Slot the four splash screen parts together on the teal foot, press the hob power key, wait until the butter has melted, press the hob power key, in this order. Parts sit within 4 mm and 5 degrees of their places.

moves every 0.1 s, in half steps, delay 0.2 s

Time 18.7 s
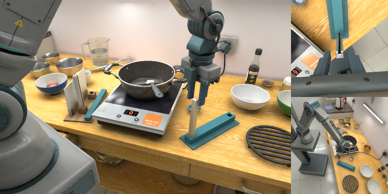C533 R533592391500600499555499417036e475478361

R448466523500466502500
R450474523500462502500
R450482523500462500500
R448484523500462500500
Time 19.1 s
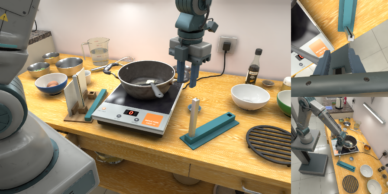C533 R524580395500600500569499428036e465471357

R446486523500462500500
R446490523500462502500
R446490523500462502500
R446492523500462502500
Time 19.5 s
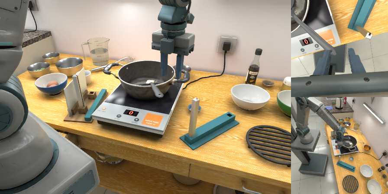C533 R513577400501600499587499450036e458468355

R446494523500462500500
R445496522500462500500
R444496524502462500500
R444496524502462502500
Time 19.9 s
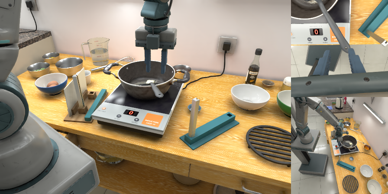C533 R502575405500600499597499476036e453466354

R446496523500462502500
R446498523500462500500
R446500523500462500500
R446498523500464500500
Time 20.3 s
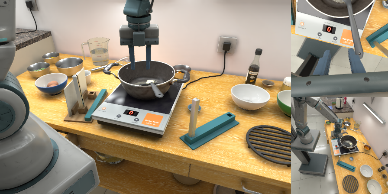C533 R490574409500600500600500504036e448464353

R446498523500464502500
R446500523500462502500
R446502523500462500500
R444502524500462500500
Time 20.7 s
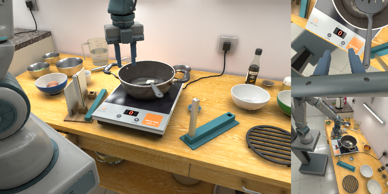C533 R478574414500600500595500531036e445464353

R443502522500462502500
R446502523502462502500
R446502523502462500500
R446502523500462500500
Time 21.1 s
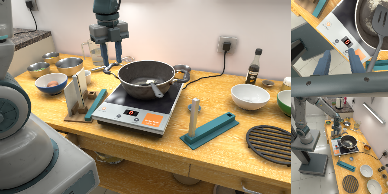C533 R466575419500600500582500557036e443463355

R444504524500462500500
R446506523500462502500
R445506522500462502500
R446508523500462500500
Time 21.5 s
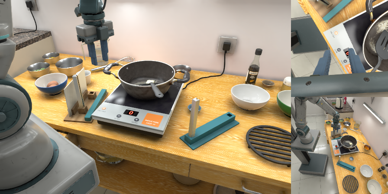C533 R455575424501600500563500578036e441464357

R446510523500462500500
R445512522500462500500
R445516522500464500500
R443520522500466502500
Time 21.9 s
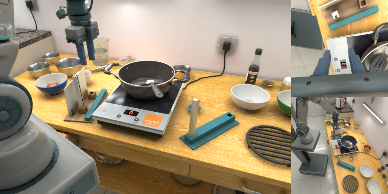C533 R443577429500600500539500592036e441465361

R448528523500472502500
R457536519502482500500
R473532510
R488522502
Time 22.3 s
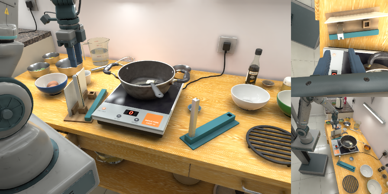C533 R432581434500600500515500599036e442468368

R498512500
hold
R500500500
hold
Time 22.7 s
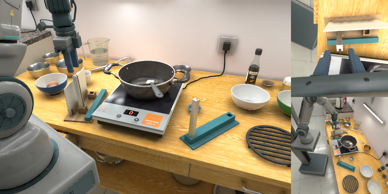C533 R428587435500600500512500599036e443470373

hold
hold
R500512498
R499528496
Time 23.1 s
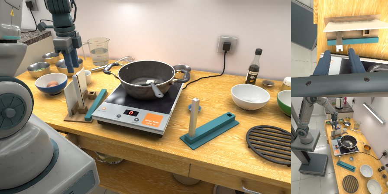C533 R428587435500600501512499599036e443470373

R499542496
R500550498
R500546498502500498500
R502538500
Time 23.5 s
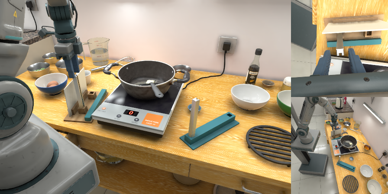C533 R428593435500600500512500599036e444471376

R500526500
R502516500
hold
hold
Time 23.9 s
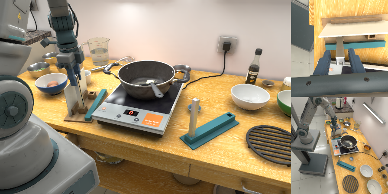C533 R428600435501600501512499599036e444475381

R500500500500500500464
R500500500
hold
hold
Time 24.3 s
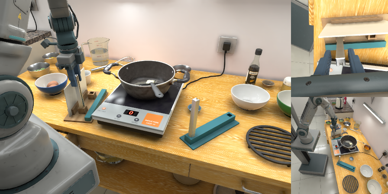C533 R428601435501600501512499599018e444475382

hold
hold
R500480500
R500458500
R502432500
